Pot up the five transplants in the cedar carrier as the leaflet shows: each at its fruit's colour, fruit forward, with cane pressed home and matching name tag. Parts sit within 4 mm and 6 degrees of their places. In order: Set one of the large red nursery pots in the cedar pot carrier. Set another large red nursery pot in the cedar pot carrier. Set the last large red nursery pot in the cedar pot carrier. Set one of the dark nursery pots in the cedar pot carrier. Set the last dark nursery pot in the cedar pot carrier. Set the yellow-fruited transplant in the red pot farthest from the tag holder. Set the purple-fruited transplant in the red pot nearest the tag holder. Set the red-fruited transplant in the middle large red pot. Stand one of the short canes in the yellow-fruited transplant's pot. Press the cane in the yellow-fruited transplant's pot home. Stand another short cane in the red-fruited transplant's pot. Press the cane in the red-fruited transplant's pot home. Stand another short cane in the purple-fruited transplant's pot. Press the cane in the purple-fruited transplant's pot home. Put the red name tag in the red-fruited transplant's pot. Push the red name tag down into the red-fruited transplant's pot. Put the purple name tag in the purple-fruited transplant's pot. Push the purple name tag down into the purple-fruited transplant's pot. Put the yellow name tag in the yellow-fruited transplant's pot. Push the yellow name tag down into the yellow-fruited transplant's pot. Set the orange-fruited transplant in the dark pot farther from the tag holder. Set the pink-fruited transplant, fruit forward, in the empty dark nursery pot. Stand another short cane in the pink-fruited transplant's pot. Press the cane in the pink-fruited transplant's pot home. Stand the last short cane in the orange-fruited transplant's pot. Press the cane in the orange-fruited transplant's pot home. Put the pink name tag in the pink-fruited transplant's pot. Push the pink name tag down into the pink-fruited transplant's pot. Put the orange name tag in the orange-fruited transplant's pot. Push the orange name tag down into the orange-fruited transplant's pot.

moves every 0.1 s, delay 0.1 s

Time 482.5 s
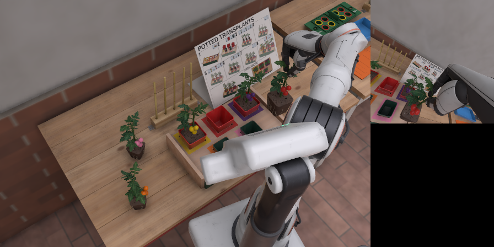C554 R584735471498600508460492591000t521553676i523577678m509564589r486561580l469560572e560646351

R450501488499493501500
R450505493499493501500
R453508499499494501500
R456512504499494501500
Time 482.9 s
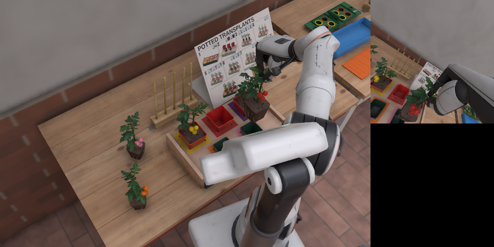C554 R563737466498600506451493587000t521553676i523577678m509564589r486561580l469560572e555646342

R459514509500495501500
R463516512500496502500
R468516515
R475515516501498501500
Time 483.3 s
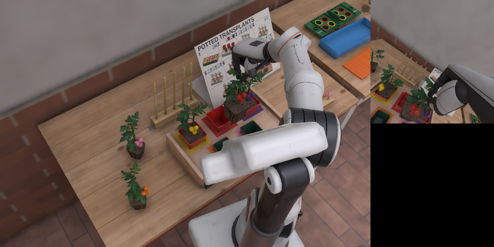C554 R547742469497600505445494583000t521553676i523577678m509564589r486561580l469560572e556646345

R481513515
R487510512
R491508509
R495505506501500501500
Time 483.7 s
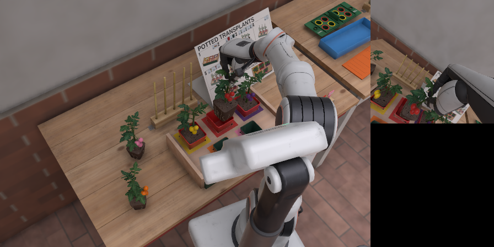C554 R538749476497600505444494582000t521553676i523577678m509564589r486561580l469560572e557646353

R498502504
hold
R500499500
hold
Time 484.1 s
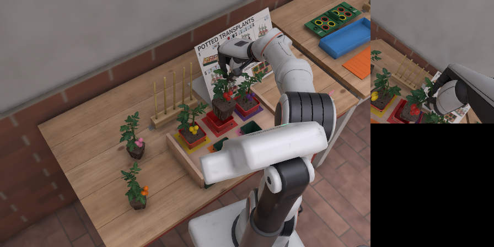C554 R537751478496600505444494582000t521553676i523577678m509564589r486561580l469560572e557646356

hold
hold
hold
hold
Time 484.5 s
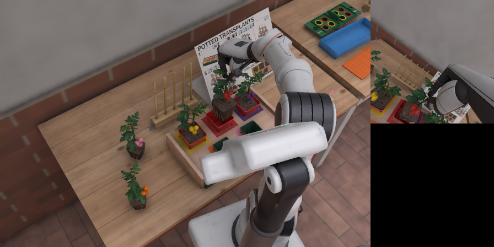C554 R537751478496600505444493582000t521553676i523577678m509564589r486561580l469560572e557646356

hold
R501500499
hold
hold
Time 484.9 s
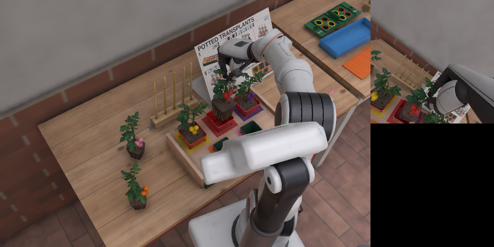C554 R537751478496600506444493582000t521553676i523577678m509564589r486561580l469560572e557646356

hold
R500508499500501500500
R498517499500503500500
R497521499500503500500
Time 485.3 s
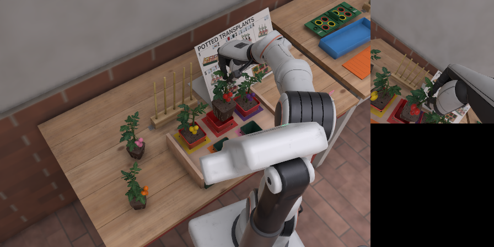C554 R537754478496600505445493583000t521553676i523577678m509564589r486561580l469560572e557647357

R498520499501503500500
R498521498501503500500
R498520498500503500500
R499520498500502500500
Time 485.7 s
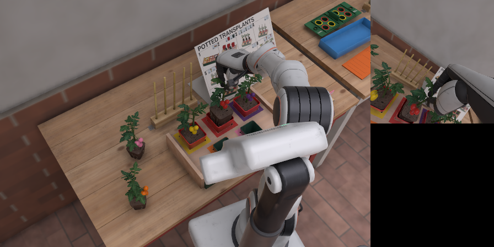C554 R536764478497600506449493586000t521553676i523577678m509564589r486561580l469560572e557647360

R500520499
R500518499
R500513499
R500506499
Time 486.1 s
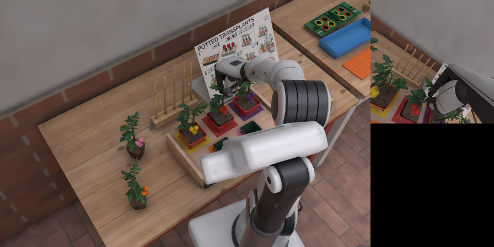C554 R536772477497600505450494586000t521553676i523577678m509564589r486561580l469560572e557648365

hold
hold
hold
hold
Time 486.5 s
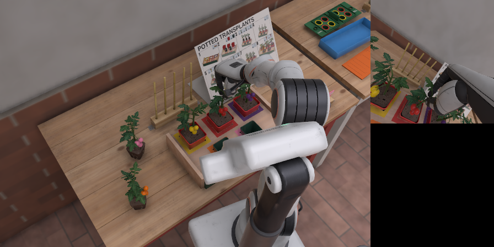C554 R536774477497600506450493586000t521553676i523577678m509564589r486561580l469560572e557648366

R500500499
R500501499
R500502499
R500502499500499500500
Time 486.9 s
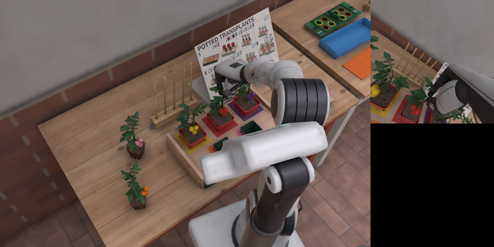C554 R535774477497600506450493586000t521553676i523577678m509564589r486561580l469560572e557648367

R500503499
R500504500t501506498i501493497
Rt500502499i500498499
Rt500499500i500501500
